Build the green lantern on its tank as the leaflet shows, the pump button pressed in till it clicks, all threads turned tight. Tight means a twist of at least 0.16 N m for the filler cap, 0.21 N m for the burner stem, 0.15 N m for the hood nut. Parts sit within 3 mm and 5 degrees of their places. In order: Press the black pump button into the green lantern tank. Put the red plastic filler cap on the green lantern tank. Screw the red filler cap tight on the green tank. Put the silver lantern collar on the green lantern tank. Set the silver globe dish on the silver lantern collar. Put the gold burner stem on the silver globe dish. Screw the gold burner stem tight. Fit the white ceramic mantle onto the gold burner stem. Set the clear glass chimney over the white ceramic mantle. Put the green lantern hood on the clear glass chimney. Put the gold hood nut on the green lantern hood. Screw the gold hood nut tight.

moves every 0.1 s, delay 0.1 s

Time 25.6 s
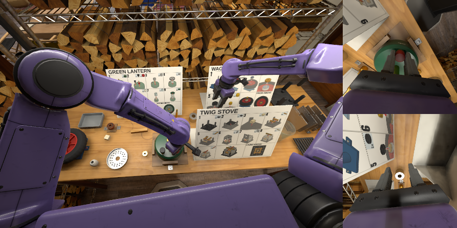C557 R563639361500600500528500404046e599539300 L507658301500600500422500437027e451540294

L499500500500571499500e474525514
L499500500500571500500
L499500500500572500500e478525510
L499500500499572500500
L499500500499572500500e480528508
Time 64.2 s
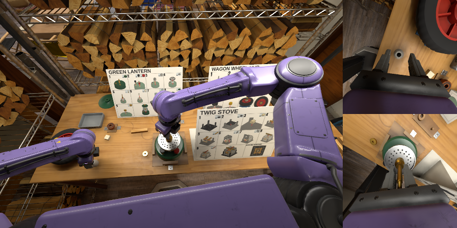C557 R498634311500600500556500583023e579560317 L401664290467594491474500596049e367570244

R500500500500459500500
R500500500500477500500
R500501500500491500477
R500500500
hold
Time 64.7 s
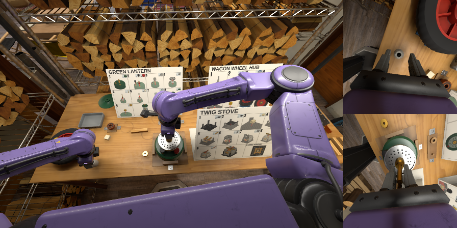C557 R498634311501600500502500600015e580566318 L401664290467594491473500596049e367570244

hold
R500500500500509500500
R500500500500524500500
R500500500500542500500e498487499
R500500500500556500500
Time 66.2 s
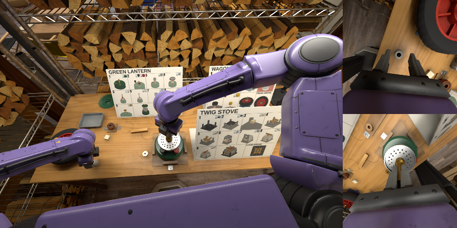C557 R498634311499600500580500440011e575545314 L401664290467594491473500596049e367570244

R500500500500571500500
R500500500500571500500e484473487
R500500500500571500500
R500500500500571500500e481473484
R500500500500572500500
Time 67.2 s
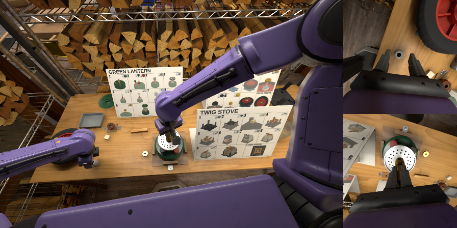C557 R498634311500600500407500463011e558521300 L401664290467594491473500596049e367570244

R500500500500571500500
R500500500500571500500e471485473
R500500500500571500500
R500500500500571500500
R500500500500570500500
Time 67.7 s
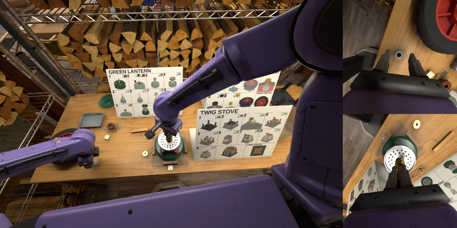C557 R498634311500600500423500564011e546514289 L401664290467594491473500596049e368570244

R500500500500570500500e474494475
R500500500500565499500
R500500500500557499500
R500500500500541499500
R500499500500523499500
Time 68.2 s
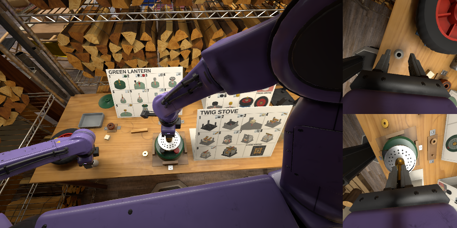C557 R498634311500600500508500600011e535512278 L401664290467594491473500596049e367570244

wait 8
R500499500500500500512
hold
hold
hold
hold
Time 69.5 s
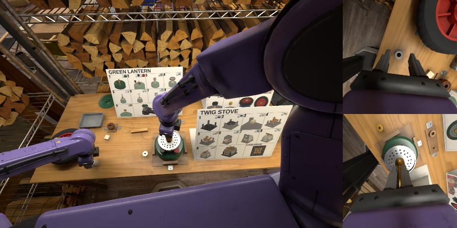C557 R498634311500600500521500598016e533511276 L401664290467594491473500596049e367570244

hold
R500500500500492499500
R500500500500477499500
R500500500500459500500e516501516
R500500500500443500500
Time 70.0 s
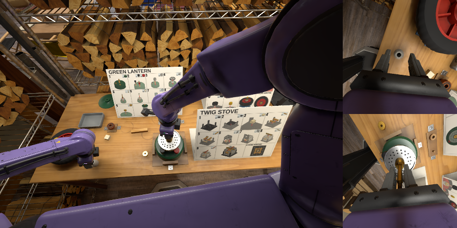C557 R498634311501600500507500600023e533511276 L401664290467594491473500596049e368570244

R501500500500434500500
R501500500500430500500e528506526
R501500500500430500500
R500500499500430500500
R500500500500429500500e529513528
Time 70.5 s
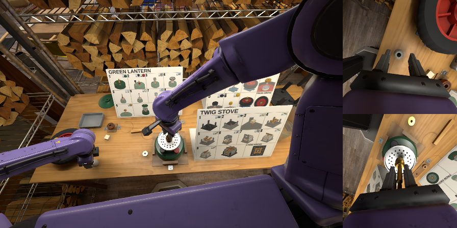C557 R498634311500600500421500561023e544513286 L401664290467594491473500596049e367570244

R500500500500429500500
R500500500500429500500e531520530
R500500500500430500500
R500500500500430500500e529525527
R500500500500430500500
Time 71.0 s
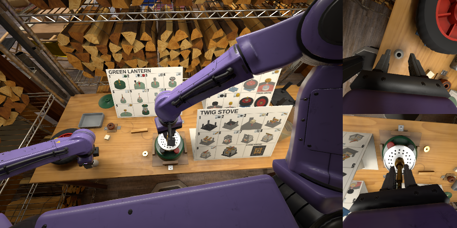C557 R498634311500600500408500461023e557520298 L401664290467594491474500596049e367570244

R500500500500429500500e526528523
R500500500500429500500
R500500500500429500500e521529519
R500500500501429500500
R500500500501429500500e518529515
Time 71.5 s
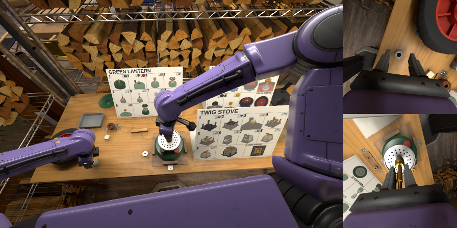C557 R498634311500600500490500401023e567531308 L401664290467594491473500596049e367571244

R500500500501429500500
R500500500500429500500e515530513
R500500500500429500500
R500501500500429500500e511528510
R500501500500430500500
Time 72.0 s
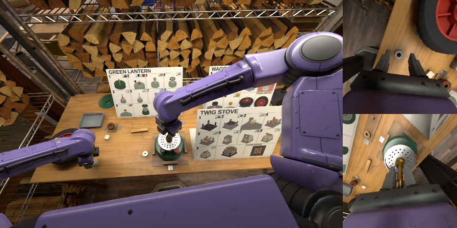C557 R498634311500600500582500442023e574544314 L401664290467594491474500596049e367571244

R500500500500430500500e509527507
R500500499500429500500
R501500499500429500500e508526505
R501500500500429500500
R501500500500429500500e506525504
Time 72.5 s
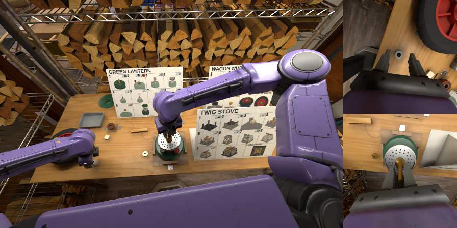C557 R498634311500600499590500543023e578554317 L401664290467594491473500596049e368570244

R500500500500429500500
R500500500500434500500e505524503
R500501500500443500500
R500500500500459500500
R500500500500477500500
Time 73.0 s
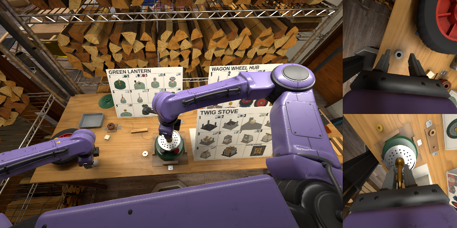C557 R498634311501600500516500599023e580565318 L401664290467594491474500596049e368570244

R500500500500491500477
hold
hold
hold
R500500500500509501500
R500500500500523501500
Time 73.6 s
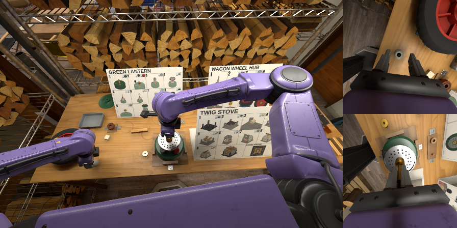C557 R498634311501600500503500600011e580566318 L401664290467594491474500596049e368570244

R500500500500541501500e499487498
R500500500500556501500e498484498
R500500500500566500500
R500500500500570500500e496478497
R500500500500571500500
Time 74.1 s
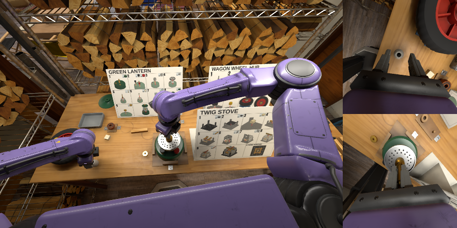C557 R498634311500600499567500575011e579560318 L401664290467594491473500596049e367571244

R500500500501571500500e495479496
R500500500501571500500
R500500500501571500500
R500500500500571500500e490475493
R499500500500571500500
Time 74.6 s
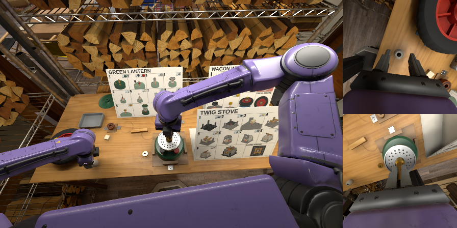C557 R498634311500600499598500478011e577550315 L401664290467594491473500596049e367570244

R499500500500571500500e489476492
R499500500500571500500
R499500500500571500500e486474489
R499500500500572500500
R499500500500572500500e483473486
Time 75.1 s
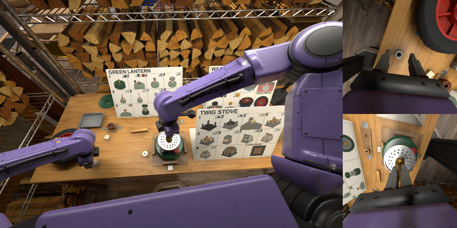C557 R498634311499600500529500404011e572539312 L401664290467594491473500596049e367570244

R499500500500571499500
R499500500500571499500e478473483
R499500500500571499500
R499500500500571499500e475474479
R499500500500571499500
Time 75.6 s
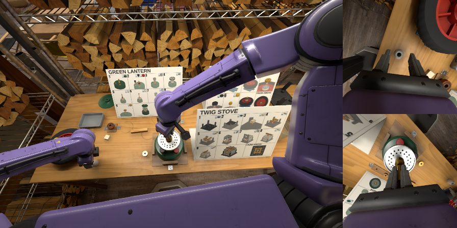C557 R498634311499600500430500428011e563527305 L401664290467594491473500596049e367570244

R500500500500571499500
R500500500500571500500e471479474
R500500500500571500500
R500500500500571500500
R500500500500571500500
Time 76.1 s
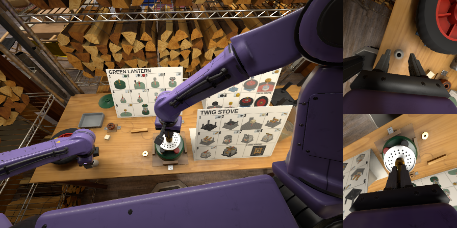C557 R498634311500600500403500526011e552517294 L401664290467594491473500596049e368570244

R500500500500571500500e471489473
R500500500500571499500
R500500500500571499500
R500500500500565499500e475496476
R500500500500556499500
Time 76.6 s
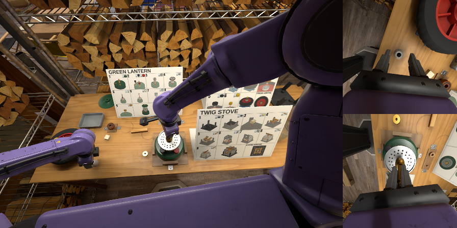C557 R498634311499600499476500597011e540512283 L401664290467594491473500596049e367570244

R500500500500540499500
R500500500500523499500
hold
hold
hold
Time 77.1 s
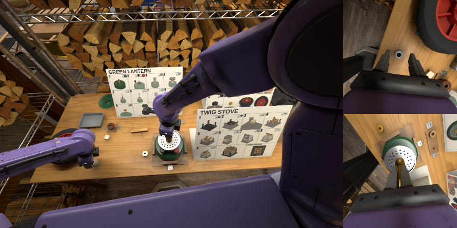C557 R498634311499600500522500598011e534511277 L401664290467594491473500596049e367570244

R500500500500500499513
hold
hold
hold
R501500500500497500500
R501500500500484500500
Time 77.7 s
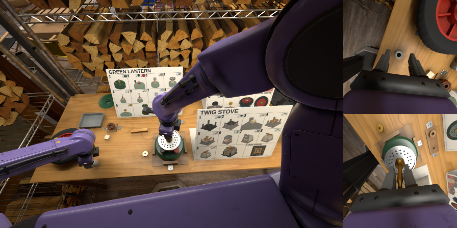C557 R498634311500600500522500598024e534512276 L401664290467594491473500596049e368570244

R500500500500468500500
R500500500500450500500e518502519
R500500500500439500500
R500500500500432500500e527505526
R501500500500430500500
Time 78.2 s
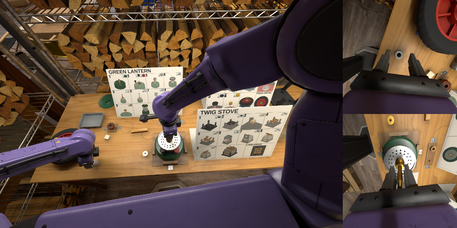C557 R498634311500600500472500596024e539512282 L401664290467594491473500596049e368570244

R500500500500429500500e529511528
R500500500500429500500
R500500500500429500500e529516528
R500500500500430500500
R500500500500430500500e530521528
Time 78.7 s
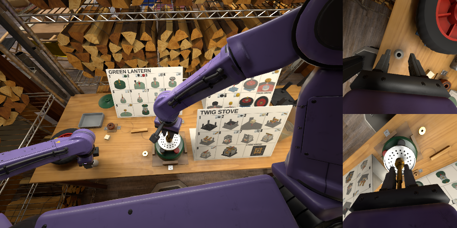C557 R498634311500600500403500523024e551516293 L401664290467594491473500596049e368570244

R500500500500430500500
R500500500501429500500e528526525
R500500500500429500500
R500500500500429500500
R500500500500430500500e522528519
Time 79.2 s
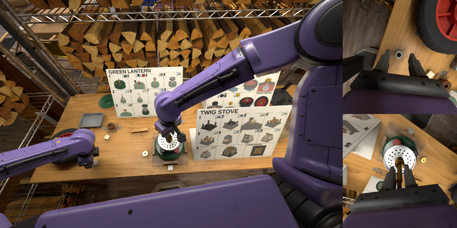C557 R498634311500600500433500426024e563526304 L401664290467594491474500596049e367570244

R500500500500429500500
R501501500500429500500e519531517
R501500500500429500500
R501500500500430500500e515528512
R500500500500429500500
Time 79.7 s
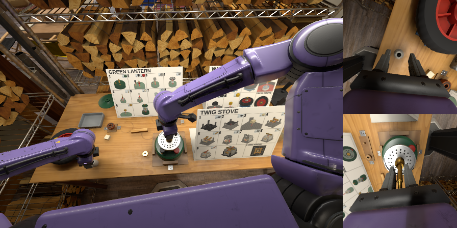C557 R498634311500600500531500405024e572539312 L401664290467594491474500596049e367570244

R500501500501429500500e512528510
R500500500500429500500
R500500499500429500500e510528508
R500500500500429500500
R500501500500429500500
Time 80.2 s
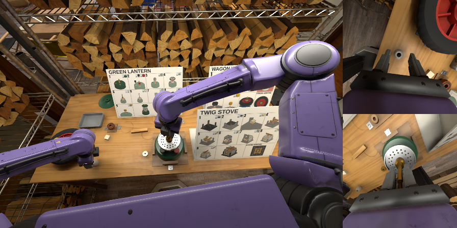C557 R498634311500600500598500481024e576550316 L401664290467594491474500596049e368570244

R500500500500429500500e507523504
R500500500500429500500
R500500500500429500500e507527504
R500500500500431500500 Le500500500
R501500500500439500500
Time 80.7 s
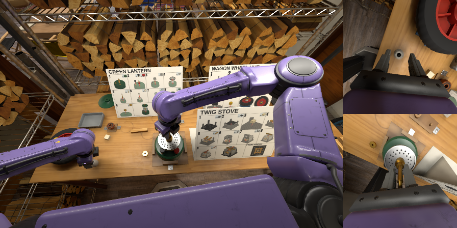C557 R498634311501600500565500576024e579560317 L401664290467594491473500596049e368570244

R500501500500450500500
R500500500500468500500
R500500499500485500476
hold
hold
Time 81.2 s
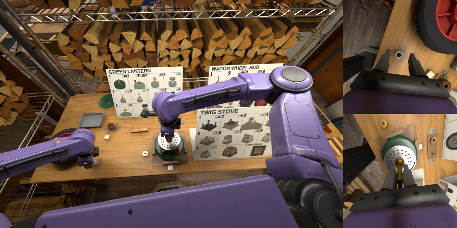C557 R498634311501600500503500600011e580566318 L401664290467594491473500596049e367571244

hold
R500500500500502500500
R500500500500515500500
R500500500500531500500
R500500500500550501500e499484498
R500500500500562501500e498483498
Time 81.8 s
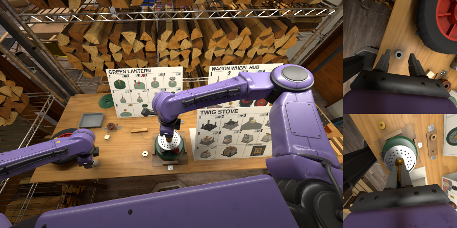C557 R498634311501600500518500598011e580565318 L401664290467594491473500596049e367571244

R500500500500568501500
R500500500500570500500e496478497
R500500500500571500500
R500500500500571500500e495479496
R500500499500571500500
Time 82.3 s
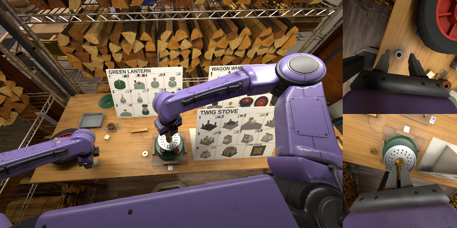C557 R498634311500600499591500541011e578556317 L401664290467594491473500596049e367571244

R500500499500571500500e492476494
R500500499500572500500e490474493
R499500499500572500500
R499500500500571500500e488474491
R499500500500571500500
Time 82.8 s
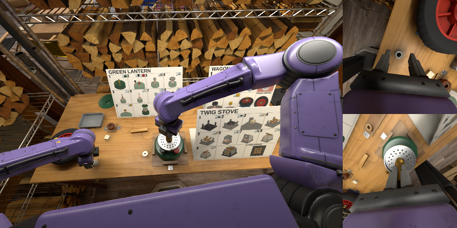C557 R498635311500600500580500440011e575545314 L401664290467594491473500596049e367571244

R499500500500571500500e486474489
R499500500500571500500
R499500500500571500500e482474486
R499500500500571499500
R499500500500571499500e478473482
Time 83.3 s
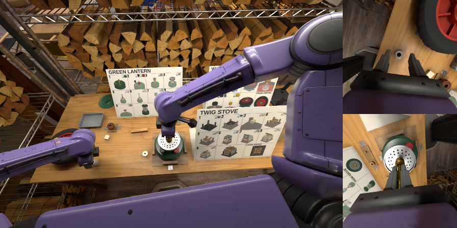C557 R498635311499600500487500401011e568533309 L401664290467594491473500596049e367571244

R499500500500571499500
R499500500500571499500e474474479
R499500500500571500500
R499500500500571500500
R500500500500571500500e471480474
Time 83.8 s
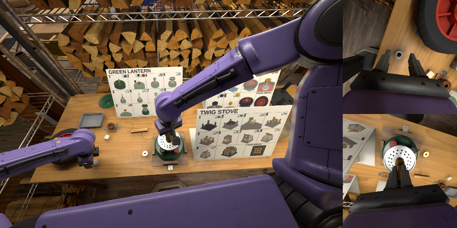C557 R498635311500600501407500463011e558522300 L401664290467594491473500596049e367571244

R500501500500571500500
R500501500500571500500
R500501500500571500500
R500502500500571500500e471491475
R500502500500571499500
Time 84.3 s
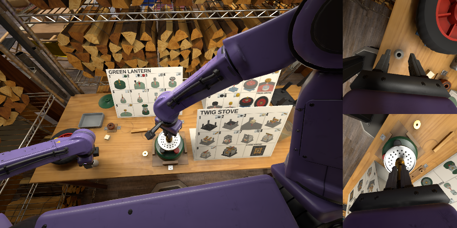C557 R498635311500600500422500563012e546514289 L401664290467594491473500596049e367571244

R500502500500569499500
R500502500500562499500
R500502500500551499500
R500502500500532500500
hold
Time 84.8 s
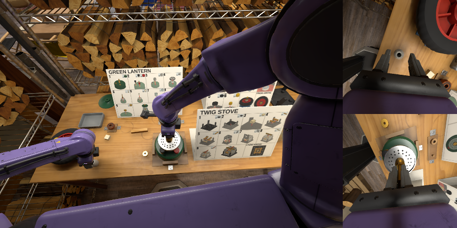C557 R498635311500600500508500600012e535512279 L401664290467594491473500596049e368571244

hold
hold
R501501500500504500500e500501501
R501501500500508500500e499501500
R501501500500510500500
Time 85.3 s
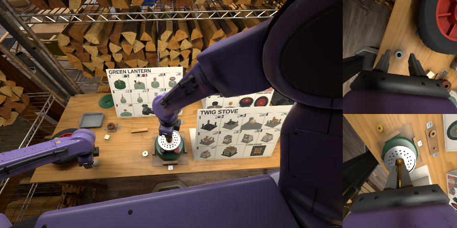C557 R498635311500600500522500597012e533512277 L401664290467594491473500596049e368571244

R501501500500509500500
R501501500500507499500
R500501500500506499500
hold
hold
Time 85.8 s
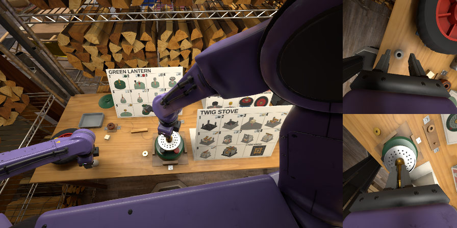C557 R498635311500600500535500594012e532512276 L401664290467594491473500596049e368571244

R500501500500500500500
hold
hold
R500501500500500500536
hold
hold
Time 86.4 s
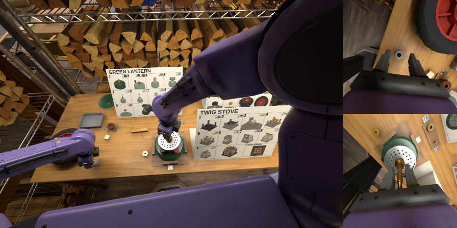C557 R498635311500600500537500593044e532512276 L401664290467594491473500596049e367571244

hold
R500500499500494502500
R501499499501486505500
R501498500502474509500
R502498500502463513500
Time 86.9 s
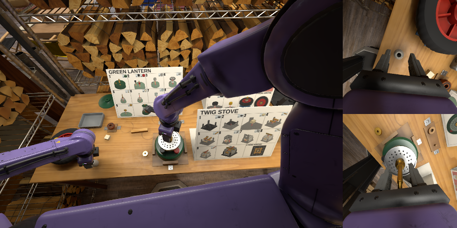C557 R498635311497600500528500596047e534512277 L401664290467594491473500596049e368571244

R501499500500454516500e558505539
R502500500498448517500
R501501501496446516500
R501501502494445514500e564540551
R500501502492444512500
